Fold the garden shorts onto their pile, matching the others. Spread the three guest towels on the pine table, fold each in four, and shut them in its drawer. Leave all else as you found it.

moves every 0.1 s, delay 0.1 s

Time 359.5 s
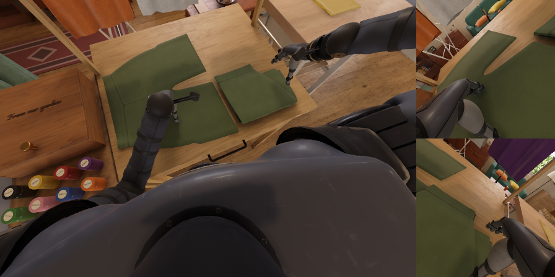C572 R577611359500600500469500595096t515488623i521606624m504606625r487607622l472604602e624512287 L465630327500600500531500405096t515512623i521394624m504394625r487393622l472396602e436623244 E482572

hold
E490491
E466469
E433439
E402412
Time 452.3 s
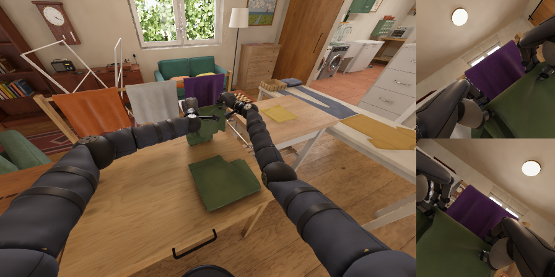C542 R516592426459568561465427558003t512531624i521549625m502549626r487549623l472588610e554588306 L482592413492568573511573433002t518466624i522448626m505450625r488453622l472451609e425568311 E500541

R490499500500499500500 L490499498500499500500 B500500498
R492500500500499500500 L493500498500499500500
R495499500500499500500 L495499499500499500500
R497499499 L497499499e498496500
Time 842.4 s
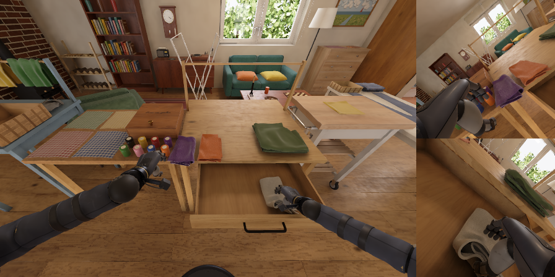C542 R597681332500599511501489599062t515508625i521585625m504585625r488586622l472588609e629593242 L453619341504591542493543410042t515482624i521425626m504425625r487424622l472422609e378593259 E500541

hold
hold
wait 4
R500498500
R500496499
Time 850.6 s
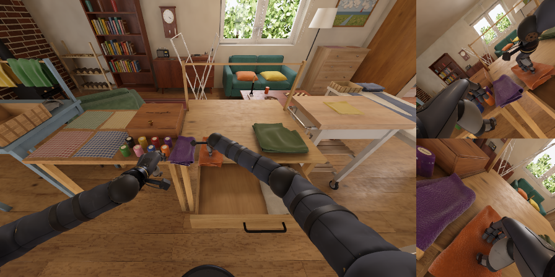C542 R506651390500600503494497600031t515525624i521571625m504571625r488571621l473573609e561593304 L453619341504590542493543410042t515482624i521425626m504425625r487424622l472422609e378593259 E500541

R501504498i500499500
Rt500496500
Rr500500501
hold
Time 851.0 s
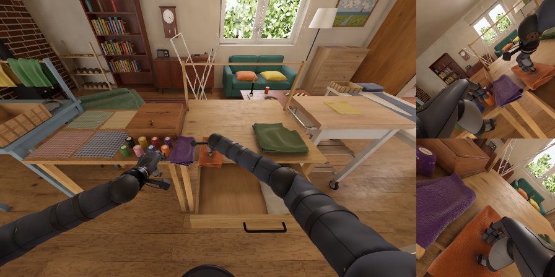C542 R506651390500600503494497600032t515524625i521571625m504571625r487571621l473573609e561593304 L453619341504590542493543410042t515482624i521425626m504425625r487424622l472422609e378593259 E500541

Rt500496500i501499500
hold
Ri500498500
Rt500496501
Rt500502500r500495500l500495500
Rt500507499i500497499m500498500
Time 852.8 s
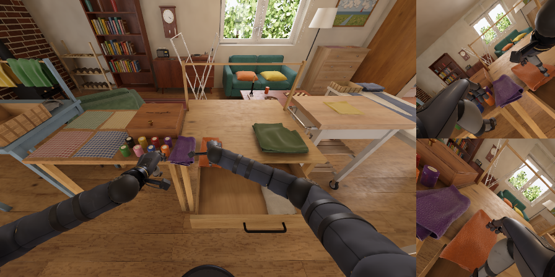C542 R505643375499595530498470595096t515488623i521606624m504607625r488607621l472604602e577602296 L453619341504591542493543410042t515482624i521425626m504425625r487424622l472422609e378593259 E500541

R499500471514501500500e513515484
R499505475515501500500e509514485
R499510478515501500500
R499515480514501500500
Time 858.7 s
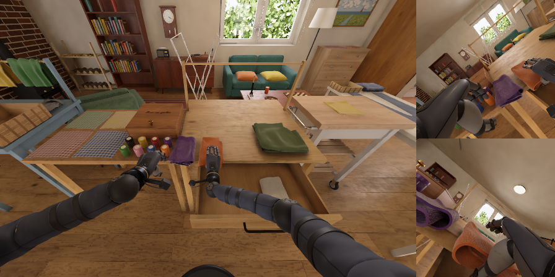C542 R505655384501557582500418557096t515488623i521606624m504606625r488607622l472604602e564613288 L453619341504591542493543410042t515482624i521425626m504425625r487424622l472422609e378593259 E500541

hold
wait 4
R500500497t500504501i500497501m500497500r500498500l500499501
R500499494t500515501i500485501m500489500r500490500l501493504e504498501
R501498494t500517501i500484501m500487500r500488500l501492504
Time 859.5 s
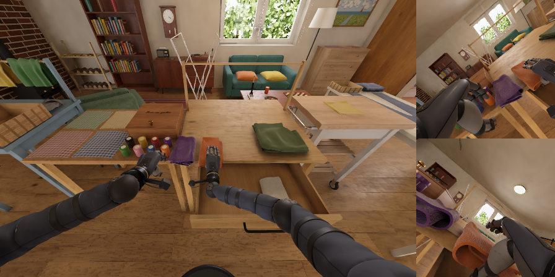C542 R505655383501557582500418557094t515493624i521601625m504602625r488604622l472602603e565613288 L453619341504591542493543410042t515482624i521425626m504425625r487424622l472422609e378593259 E500541

R501497495t500514500i500487500m500487500r500488500l500492504
R500498495t500513500i500488500m500487500r500488500l500492504
R500498495t500513500i500487500m500488500r500488500l500492503
R500498495t500507500i500489500m500488500r500488500l500490502
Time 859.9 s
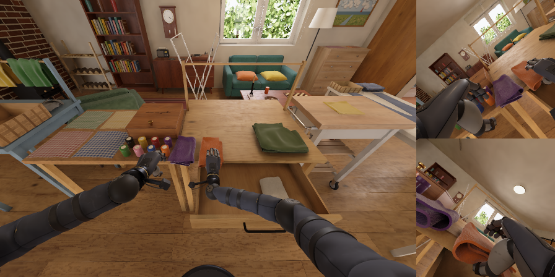C542 R505654381501557582500418557057t515511624i521582625m504585625r488587622l472591608e567613288 L453619341504591542493543410042t515482624i521425626m504425625r487424622l472422609e378593259 E500541

R500497495t500505500i500495500m500495500r500489500l500487501
R500497496t500503500i500498500m500495500r500495500l500495500
R500497496i500498500m500500501r500493500l500493500
R500496496t501513498i500492499m500497499r500495500l500494500
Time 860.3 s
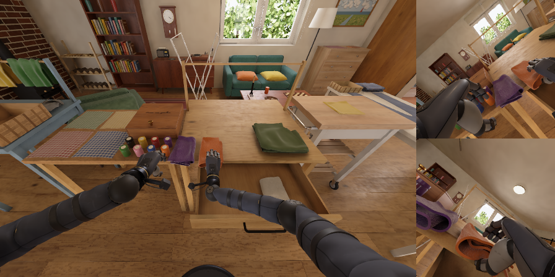C542 R505653379501557582500418557046t515517624i521576625m504578625r488578622l473581609e568614287 L453619341504591542493543410042t515482624i521425626m504425625r487424622l472422609e378593259 E500541

R500496497t500503500i500498500m500499500l500494500
R500497498t500511498i500494499m500495499r500496500l500495500
R500497499t499494501i500505501m500499501r500503500l500503500
R500497501
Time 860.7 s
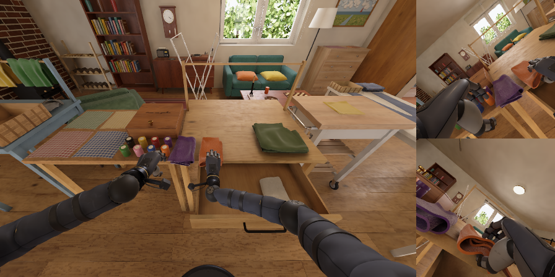C542 R505652378501557582500418557033t515525623i521571625m504575625r488573622l473575610e569614287 L453619341504591542493543410042t515482624i521425626m504425625r487424622l472422609e378593259 E500541

R500497502
R500498501
R500498501
R501499501
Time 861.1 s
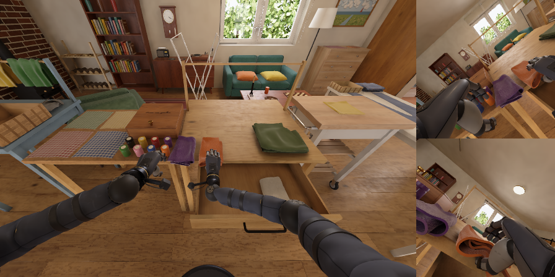C542 R505651378501557582500418557044t515517624i521576626m504576626r488577622l473578609e569613288 L453619341504591542493543410042t515482624i521425626m504425625r487424622l472422609e378593259 E500541

R501500501
R500500501
R500499502
R500498503
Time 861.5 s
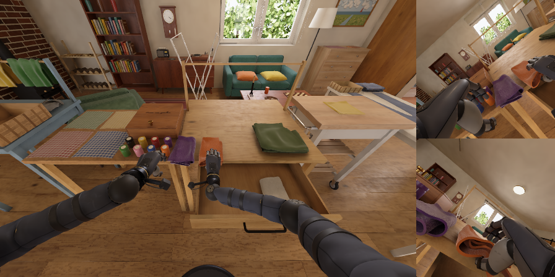C542 R505650379501557582500418557044t515517624i521576626m504576626r488577622l473578609e569613288 L453619341504591542493543410042t515482624i521425626m504425625r487424622l472422609e378593259 E500541

R500497504
R500496504
R500497503
R500498502
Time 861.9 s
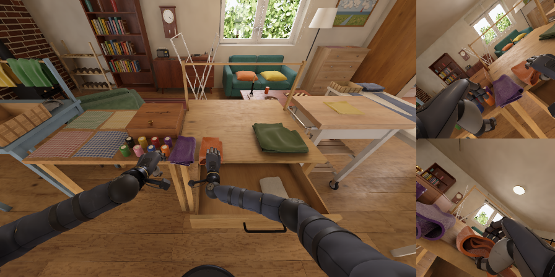C542 R505649381501557582500418557044t515517624i521576626m504576626r488577622l473578609e569613288 L453619341504591542493543410042t515482624i521425626m504425625r487424622l472422609e378593259 E500541

hold
hold
hold
R500501498t500504500i500496500m500496500r500496500l500498500
R500502496t500506500i500494500m500494500r500495500l500496500
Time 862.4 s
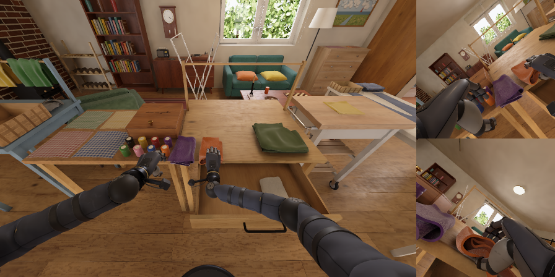C542 R505649381501557582500418557043t515518624i521576626m504575626r488576622l473578609e569613288 L453619341504591542493543410042t515482624i521425626m504424625r487424622l472422609e378593259 E500541

R500502496i500494500r500495500
R500502496t500505500i500494500m500494500r500495500l500496500
R500502497t500504500i500494500m500494500r500495500l500496500
R500502497t500504500i500493500m500494500r500495500l500496500
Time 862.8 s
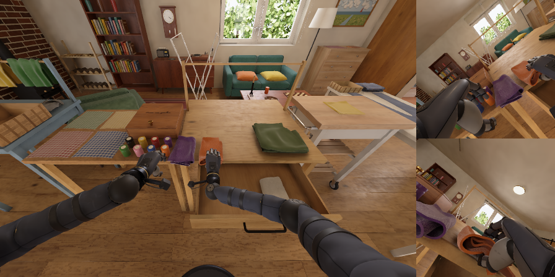C542 R505650379501557582500418557028t515524624i521568626m504568626r488569622l473573609e569613288 L453619341504591542493543410042t515482624i521425626m504425625r487424622l472422609e378593259 E500541

R500502498t500504500i500493500m500494500r500495500l500496500
R501502498t500504500i500493500m500494500r500495500l500495500
R501502499t500505500i500493500m500494500r500495500l500495500
R500502499t500505500i500493500m500494500r500495500l500495500
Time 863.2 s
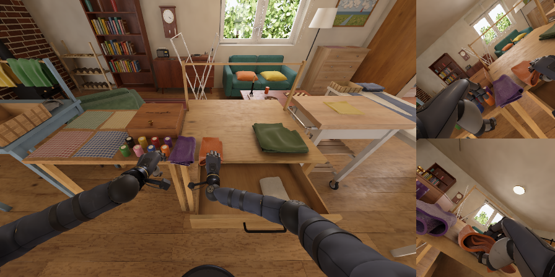C542 R505651378501557582500418557016t515528625i521559626m504560626r488563622l473567609e570614287 L453619341504591542493543410042t515482624i521425626m504425625r487424622l472422609e378593259 E500541

R500501499t500505500i500493500m500494500r500495500l500495500
R500501499t500506499i500492499m500494499r500495500l500494500
R500501499t500507499i500491498m500493499r500495500l500494500
R500501499t500503499i500491498m500493499r500495500l500494500
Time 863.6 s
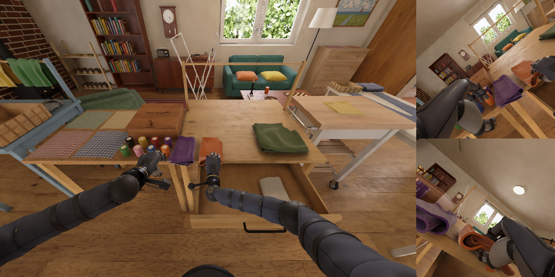C542 R505652378501557582500418557010t515529625i521554626m504555626r488557622l473561610e569614287 L453619341504591542493543410042t515482624i521425626m504425625r487424622l472422609e378593259 E500541

R500501500i500496499m500493499r500495500l500494500
Rm500492499r500494500l500494500
Rt501520495i499491497m500495497r500493500l500492500
Rt503534488i498484493m501493495
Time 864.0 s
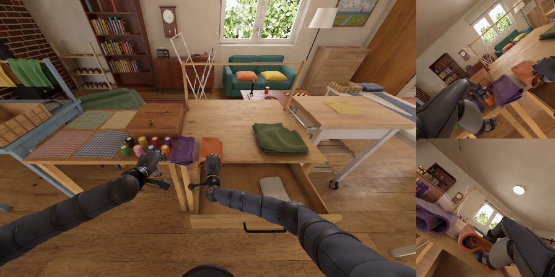C542 R505652378501557582500418557009t515526625i522550626m504551627r488550622l472553610e569614287 L453619341504591542493543410042t515482624i521425626m504425625r487424622l472422609e378593259 E500541

Rt505544481i497479490m501490493
hold
hold
Rt505541481i497478489m502488494
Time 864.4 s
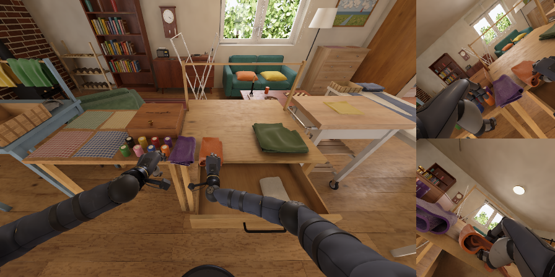C542 R505652378501557582500418557006t515530625i521550626m502552626r487549623l473549610e569614287 L453619341504591542493543410042t515482624i521425626m504424625r487424622l472422609e378593259 E500541

Rt505542481
hold
Rm503487494
R500498499m503486493r501493496
R500494498
R501490496499500500500
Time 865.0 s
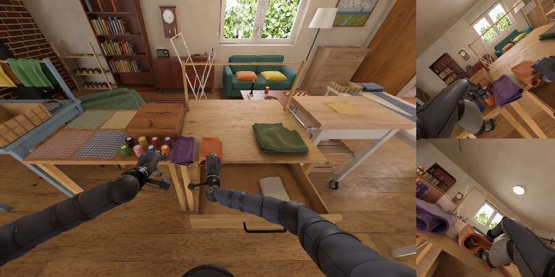C542 R505651377501557582500418557006t516531625i522551626m506553627r487547622l473549610e570614287 L453619341504591542493543410042t515482624i521425626m504425625r487424622l472422609e378593259 E500541

R501487495
R501485494499500500500
R501484493e511495503
R502483493498500500500e512494503
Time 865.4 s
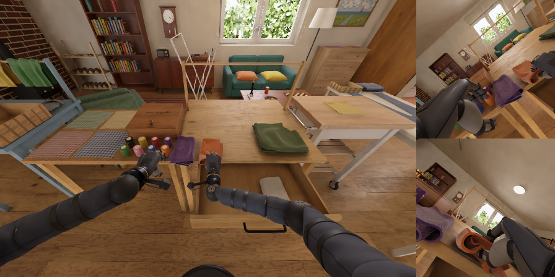C542 R505644375501559581501419559006t516531625i522551626m506553627r487546621l473549610e574613287 L453619341504591542493542410042t515482624i521425626m504425625r487424622l472422609e378593259 E500541

R502482492497500500500e512495501
R503481490497500500500
R505480490498500500500
R506480490498500500500
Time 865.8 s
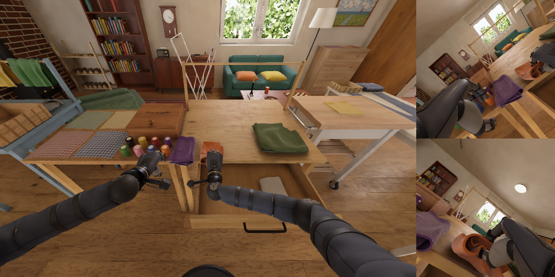C542 R507636371501562579501421562006t516531625i522551626m506552627r487546621l473549610e580611287 L453619341504590542493543410042t515482624i521425626m504425625r487424622l472422609e378593259 E500541

R505480489497500500500
R505480488497500500500
R506480488498500500500e513493501
R506480487498500500500e512492501
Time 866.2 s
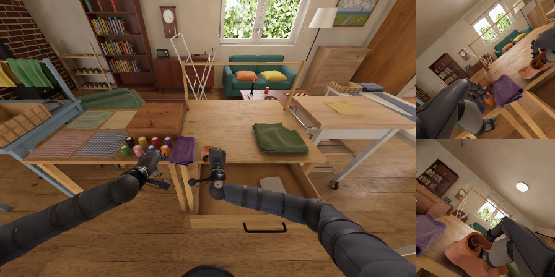C542 R509628365501565576501424565006t516531625i522551626m506552627r487546621l473549610e586609287 L453619341504591542493543410042t515482624i521425626m504425625r487424622l472422609e378593259 E500541

R507479486498500500500e512493500
R507480485498500500500
R508481486498500500500
R509484489498500500500
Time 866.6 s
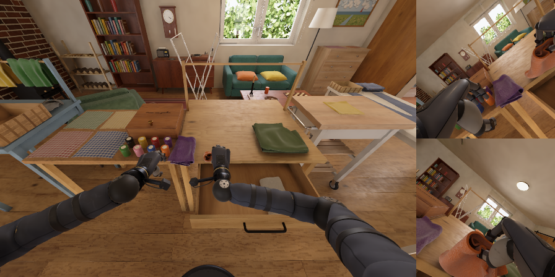C542 R512619359501567574501426567006t516531625i522551626m506552627r487546621l473549610e591606286 L453619341504591542493542410042t515482624i521425626m504425625r487424622l472422609e378593259 E500541

R510488492498500500500
R512493495497500500500
R514498498497500500500
R517501501497500500500
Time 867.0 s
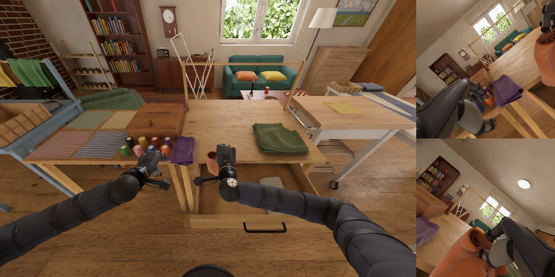C542 R517616356501570572501428570006t516531625i522551626m506552627r487546621l473549610e595605285 L453619341504591542493543410042t515482624i521425626m504425625r487424622l472422609e378593259 E500541

R519503503496500500500e517491496
R522504504496500500500e519489495
R523505505497500500500r501497499e519490493
R523506506497500500500
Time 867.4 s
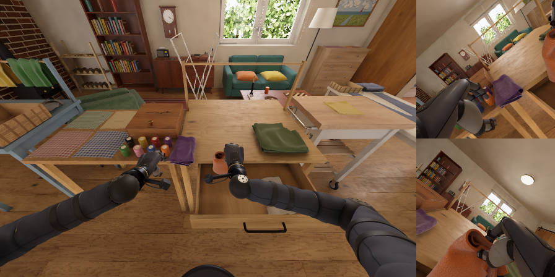C542 R527618358501574567501433574006t516530625i522550626m506552627r487545621l473549610e604600282 L453619341504591542493543410042t515482624i521425626m504425625r487424622l472422609e378593259 E500541

R522507506496500500500
R520507506496500500500
R519508507497500500500t504542480
R519509508497500500500
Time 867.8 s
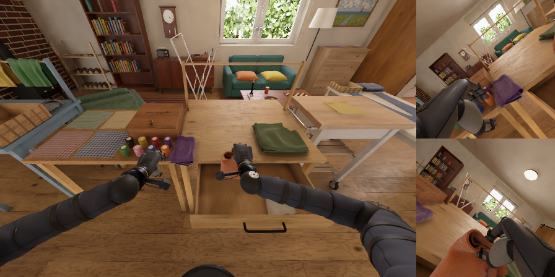C542 R536621361501577563501437577006t516530625i522550626m506552627r487545621l473549610e610597278 L453619341504591542493543410042t515482624i521425626m504425625r487424622l472422609e378593259 E500541

R519510508497500500500
R518511509496500500500e509491497
R517512509496500500500
R516512509497500500500
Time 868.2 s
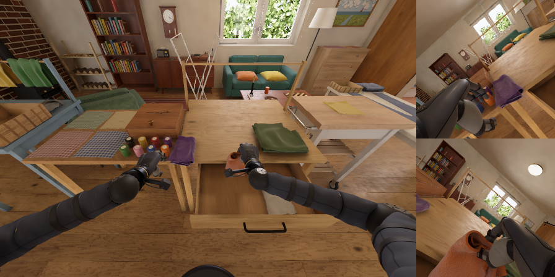C542 R544626364500581559501441581006t516530625i522550626m506552626r488545621l473549610e614594276 L453619341504590542493543410042t515482624i521425626m504425625r487424622l472422609e378593259 E500541

R516513509497500500500
R514512510497500500500
R512512510497500500500
R510511509497500500500
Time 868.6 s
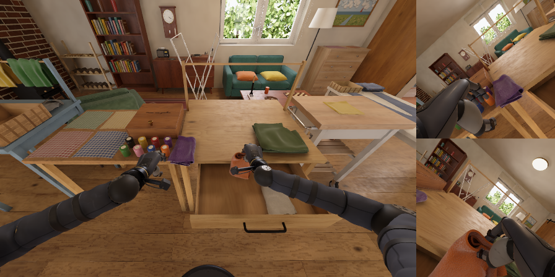C542 R550632369500583556501444583006t516530625i522550626m506552626r488545621l473549610e616593275 L453619341504591542493543410042t515482624i521425626m504425625r487424622l472422609e378594259 E500541

R509511508497500500500
R508511508498500500500
R507511508498500500500
R505511507497500500500
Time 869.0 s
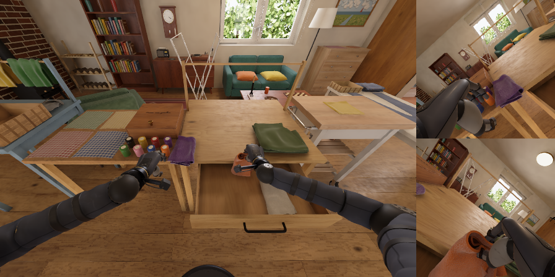C542 R554637372500585553501447585006t516530625i522550626m506552626r488545621l473549610e615593275 L453619341504591542493543410042t515482624i521425626m504425625r487424622l472422609e378593259 E500541

R504511507
R503509506499500500500e498499504
R502506504499500500500
hold
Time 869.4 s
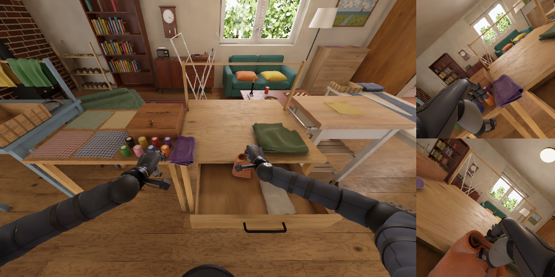C542 R555641375500586551501449586006t516530625i522550626m506552626r488545621l473549610e614593277 L453619341504591542493542410042t515482624i521425626m504425625r487424622l472422609e378593259 E500541

R500500501
hold
hold
hold
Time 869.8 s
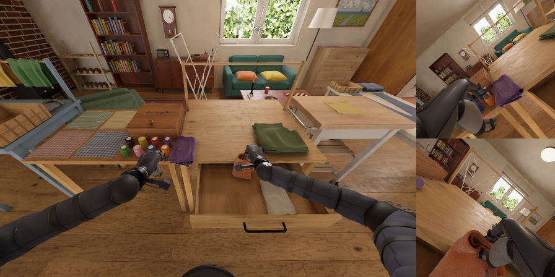C542 R555641375500586550501450586006t516530625i522550626m506551626r488545621l473549610e614593277 L453619341504591542493543410042t515482624i521425626m504425625r487424622l472422609e378593259 E500541

hold
hold
hold
hold
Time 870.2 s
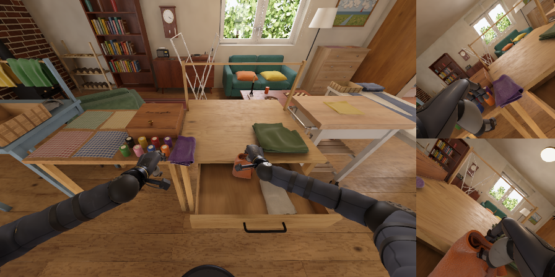C542 R555641375500586550501450586006t516530625i522550626m506552626r488545621l473549610e614593277 L453619341504591542493543410042t515482624i521425626m504425625r487424622l472422609e378593259 E500541

hold
hold
hold
hold
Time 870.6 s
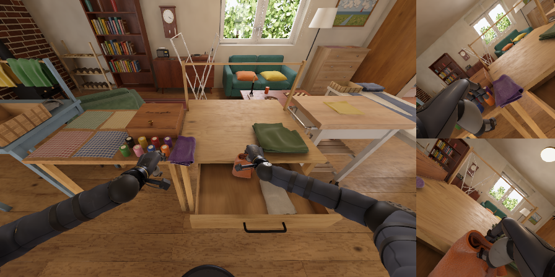C542 R555641375500586550501450586006t516530625i522550626m506551626r488545621l473549610e614593277 L453619341504591542493543410042t515482624i521425626m504425625r487424622l472422609e378593259 E500541

hold
R500503499
R500507499
R500509498
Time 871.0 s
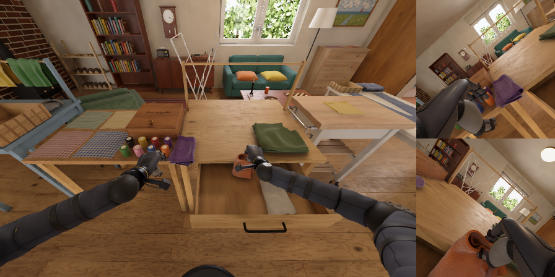C542 R555643375500586551501449586006t516530625i522550626m506551626r488545621l473549610e614594277 L453619341504591542493543410042t515482624i521425626m504425625r487424622l472422609e378593259 E500541

R500510496499500500500
R500510493498500500500
R500508490498500500500
R500506485498500500500
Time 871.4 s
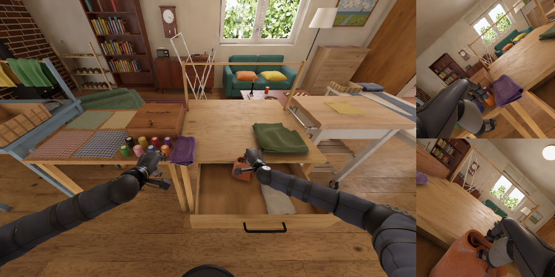C542 R555647372500587549501451587006t516530625i522550626m506551626r488545621l473549610e614596275 L453619341504591542493542410042t515482624i521425626m504425625r487424622l472422609e378593259 E500541

R500506480497500500500
R500506480496500500500
R500507481496499500500
R500508482496500500500e505497495
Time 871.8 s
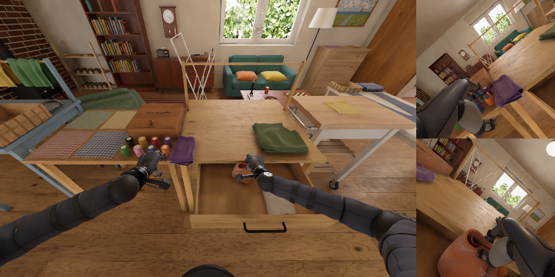C542 R555650363500589545501455589006t516530625i522550626m506551626r488545621l473549610e617596271 L453619341504591542493543410042t515482624i521425626m504425625r487424622l472422609e378593259 E500541

R500509483496500500500
R500509485496500500500
R500510485495500500500
R500511485495500500500i496478489
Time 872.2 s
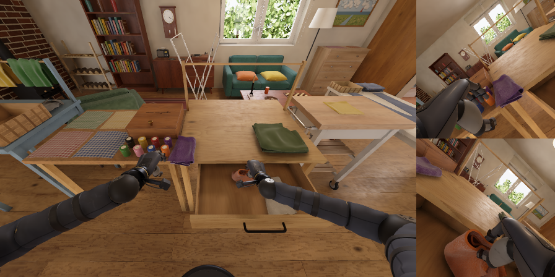C542 R555654356500592539501461592006t516530625i522550626m506551626r488545621l473549610e618596269 L453619341504591542493543410042t515482624i521425626m504425625r487424622l472422609e378594259 E500541

R500511485496500500500
R500512486496500500500
R500513486495500500500
R500513486495500500500
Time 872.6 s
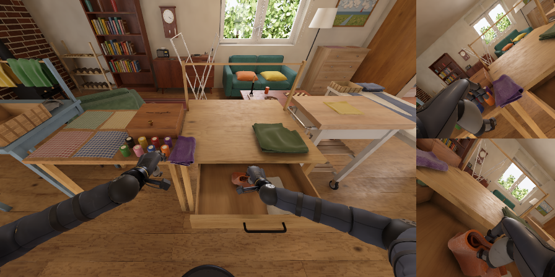C542 R555660349500594533501467594006t516530625i522549625m506551626r488545621l473549610e619597267 L453619341504591542493543410042t515482624i521425626m504425625r487424622l472422609e378594259 E500541

R500513487495500500500
R500514488495500500500
R500514489495500500500e500500500
R500513489495500500500e500500501
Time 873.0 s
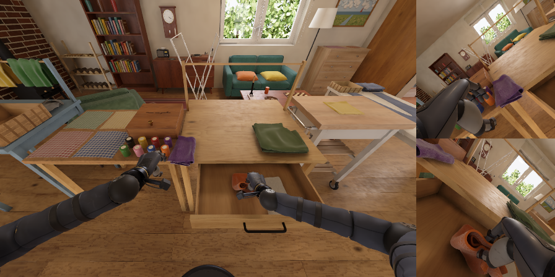C542 R555666344500596526501474596006t516530625i522549625m506551626r488545621l473549610e619598266 L453619341504591542493543410042t515482624i521425626m504425625r487424622l472422609e378594259 E500541

R500513489495500499500e500501499
R500514489495500500500e499502498
R500513490496500500500e499502499
R500513490496500500500
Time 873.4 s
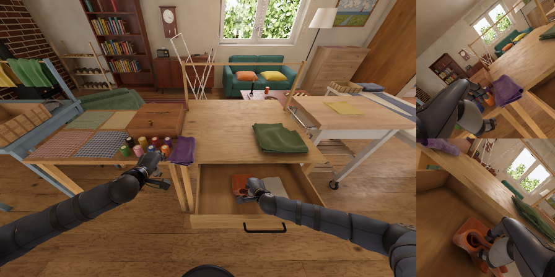C542 R555672339500598520501480598006t516529625i522549625m506551626r488545621l473549610e618598265 L453619341504590542493543410042t515482624i521425626m504425625r487424622l472422609e378594259 E500541

R500513491495500500500
R500512492496499500500
R499511492496500500500
R499511492496500500500
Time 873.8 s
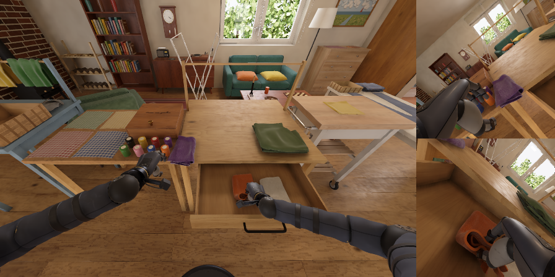C542 R555678335500599514501486599006t516529625i522549625m506551626r488545621l473549610e618600265 L453619341504591542493543410042t515482624i521425626m504425625r487424622l472422609e378594259 E500541

R500510494497500500500
R501508496498500500500
R500505497498500500500
R500502498
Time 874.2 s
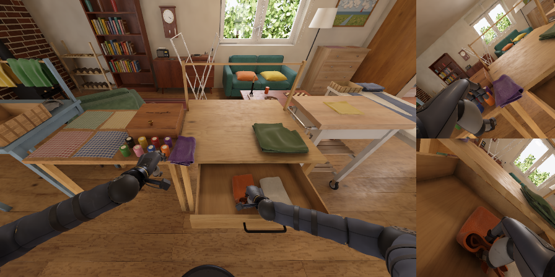C542 R555681333500599511501489599006t516529625i522549625m506551626r488545621l473549610e617601264 L453619341504591542493543410042t515482624i521425626m504425625r487424622l472422609e378593259 E500541

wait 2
R500500500
R500500500500500500500t504542481m499488494r501499499
Rt502530489i498492496m499499498r499508502l497508502
Rt500502498i500516501m499514500r498523503l496521503
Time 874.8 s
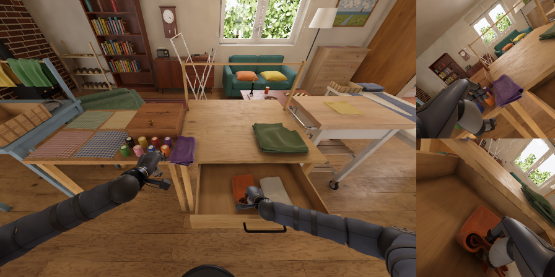C542 R555681332500599511501489599006t516529625i521550626m502551626r488546621l472550610e617601264 L453619341504591542493543410042t515482624i521425626m504425625r487424622l472422609e378593259 E500541

Rt499481499i500533500m501532500r497540502l499534500
Rt500475499i500532499m501528500r500530500l501528498
Rt500475499i499524498m501518499r502515498
Rt500490499i499509499m501509499r502506498l502508498
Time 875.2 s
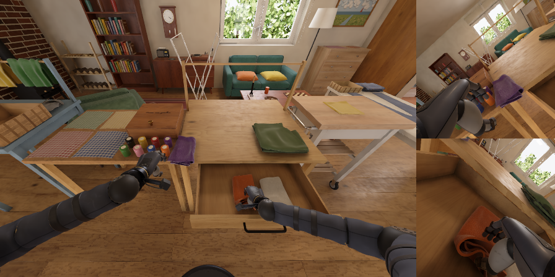C542 R555681332500599511501489599058t515509624i521584625m504582626r487582623l471584610e617601264 L453619341504591542493543410042t515482624i521425626m504425625r487424622l472422609e378593259 E500541

Rt500499500i500502500r501504499
Rm500502500
Ri500499500
Ri500499500
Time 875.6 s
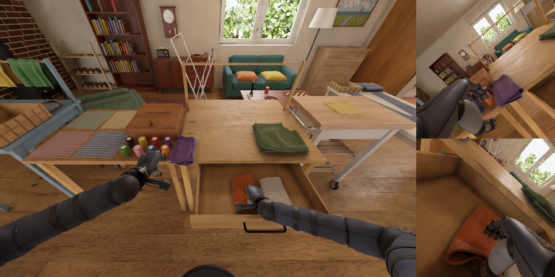C542 R555681332500599511501489599062t515508624i521585625m504585625r487586622l472588609e617601264 L453619341504591542493543410042t515482624i521425626m504425625r487424622l472422609e378593259 E500541

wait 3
R500498499
R500496499
R500493499
R500491498
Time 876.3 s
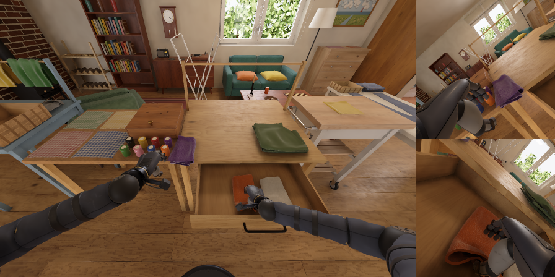C542 R555680332500599510501490599062t515508624i521585625m504585625r487586622l472588609e618600264 L453619341504591542493543410042t515482624i521425626m504425625r487424622l472422609e378593259 E500541

R500489497
R500488496
R500488495499500500500
R500487495e506491501
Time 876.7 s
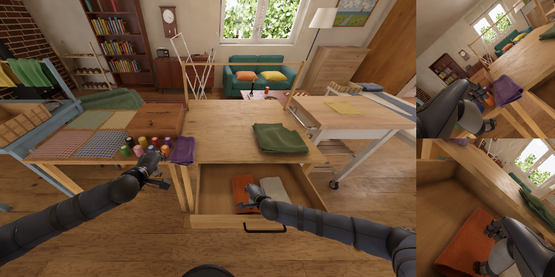C542 R555675330500600510501490599062t515508624i521585625m504585625r487586622l472588609e620598263 L453619341504591542493543410042t515482624i521425626m504425625r487424622l472422609e378593259 E500541

R500485496499500500500
R500484496
R501481497
R501478499
